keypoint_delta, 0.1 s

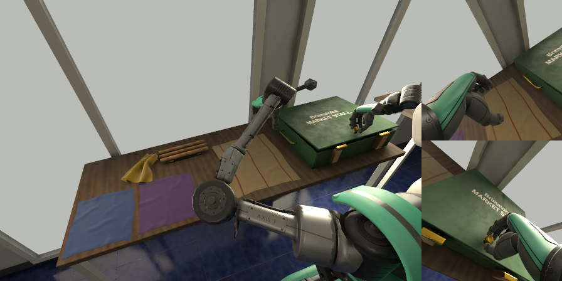R 590 552 693, 0 100 1, -30 -1 96, 15, tips 15 30 124, 22 62 126, 4 59 125, -12 54 122, -28 56 109. L 186 424 619, 14 98 14, 20 11 -97, 69, tips 15 -5 124, 21 -89 126, 4 -89 125, -12 -88 122, -28 -94 107. Base. Camera 700, -5 63 77, 100 8 0

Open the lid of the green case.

R497482508499500503508502474t503521493i499486495m500494497r500500500l500500500 L498512498522495535536483512t500496500i500504500m500504500r500503500l501507502 B500500500
